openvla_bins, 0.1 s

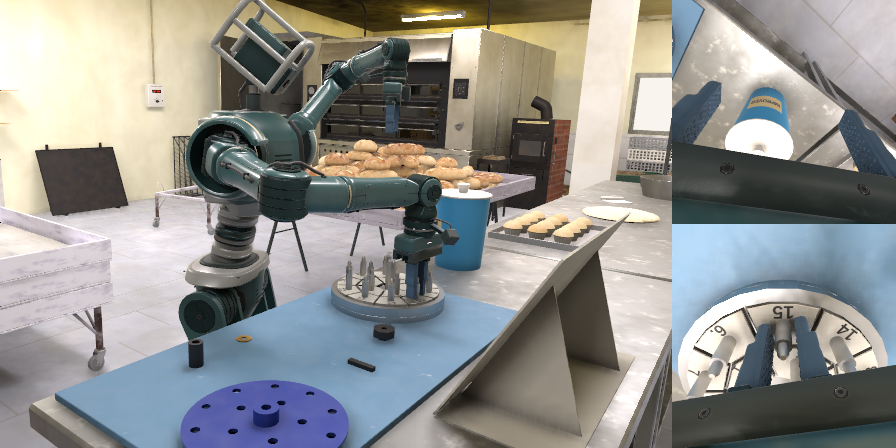R 164 137 1149, -3 98 21, -67 14 -73, 21. L 156 -268 1558, -3 98 21, 21 -20 96, 110. Base. Camera 436, 3 -98 -21

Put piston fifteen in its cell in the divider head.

128 128 128 128 128 128 58 128 128 128 128 128 128 255 128 128 128
